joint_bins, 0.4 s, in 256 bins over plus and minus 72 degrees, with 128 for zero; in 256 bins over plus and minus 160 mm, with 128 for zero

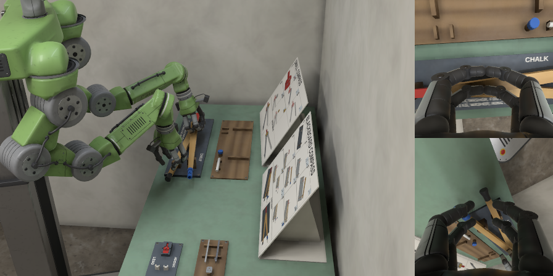R joints -34 -47 96 60 50 -123 -55, 370 38 87, 7 20 -98, -70 71 9, 30, tips 18 -23 146, 18 23 146, -18 23 147, -18 -23 147. L joints 21 -32 88 46 47 -108 83, 504 305 45, 29 -12 -95, -36 -93 0, 0, tips 18 8 130, 18 -5 130, -18 -6 129, -18 7 129. Torso joints 687. Base. Camera 292 -1435 1035, 12 85 -51, 99 -16 -4

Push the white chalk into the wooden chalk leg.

133 136 128 117 128 143 170 60 128 128 128 128 128 128 128 128 128 128 128 128 128 128 128 128 128 128 128 0 128 128 128 128 128 128 128 128 128 128 128 128 128 128 128 128
